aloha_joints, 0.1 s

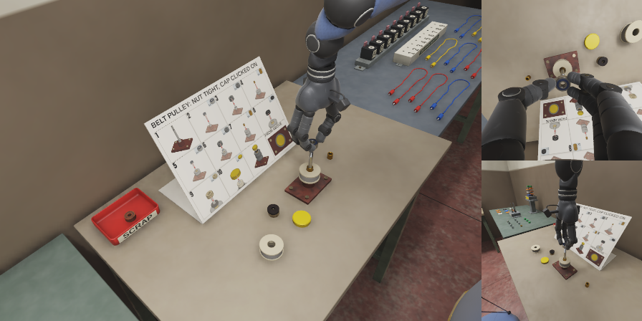R joints 141 44 -124 128 -73 30 98, 589 -247 173, 1 0 -100, 35 94 1, 20, tips 0 -22 176, 15 19 178, -15 21 178. Torso joints 540. Base. Camera 276 385 743, 49 -55 -67, -78 -62 -7
[2.465, 0.775, -2.165, 2.225, -1.266, 0.516, 1.705, 0.13, 0.000, -0.022, 0.176, 0.015, 0.019, 0.178, -0.015, 0.021, 0.178, 0.540, 0.000, 0.000, 0.000]

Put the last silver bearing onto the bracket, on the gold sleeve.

[2.458, 0.775, -2.164, 2.230, -1.262, 0.508, 1.711, 0.03, 0.000, -0.017, 0.175, 0.015, 0.016, 0.177, -0.015, 0.016, 0.177, 0.540, 0.000, 0.000, 0.000]
